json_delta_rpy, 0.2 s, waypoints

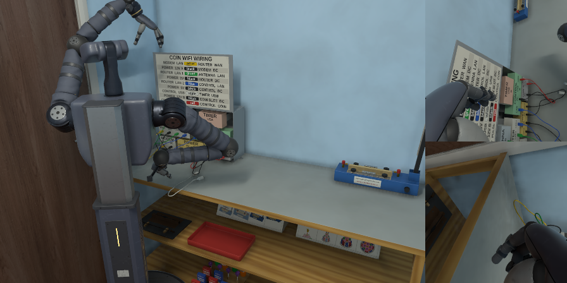R 281 -145 821, 48 -42 -77, 65 76 0, 16, tips 15 25 125, 15 70 126, 7 44 74, -10 41 66, -21 39 60. L 423 -93 1450, 15 16 -97, -13 98 15, 96, tips 15 12 123, 21 -106 124, 4 -106 125, -13 -107 122, -28 -104 102. Base. Camera -1350 -373 1599, 94 -1 -35, -2 -100 -3

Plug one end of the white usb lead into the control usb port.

{"right": {"position": {"x": 1.7, "y": -1.3, "z": -0.2}, "grip": 0.15, "thumb": {"thumb_x": 0.0, "thumb_y": 2.6, "thumb_z": 0.1}, "index": {"index_x": 0.0, "index_y": -2.2, "index_z": 0.0}, "middle": {"middle_x": -0.1, "middle_y": 0.9, "middle_z": -0.5}, "ring": {"ring_x": -0.1, "ring_y": 0.0, "ring_z": -0.2}, "little": {"little_x": 0.3, "little_y": 0.0, "little_z": 0.1}}, "left": {"position": {"x": -0.3, "y": 0.2, "z": 0.1}, "rotation": {"roll": -0.1, "pitch": 0.2, "yaw": -0.2}, "thumb": {"thumb_x": 0.0, "thumb_y": -0.1, "thumb_z": 0.0}, "index": {"index_x": 0.0, "index_y": 0.1, "index_z": 0.0}, "middle": {"middle_x": 0.0, "middle_y": 0.1, "middle_z": 0.0}}, "base": {"forward": 0.1, "left": 0.0, "turn_left": 0.0}}
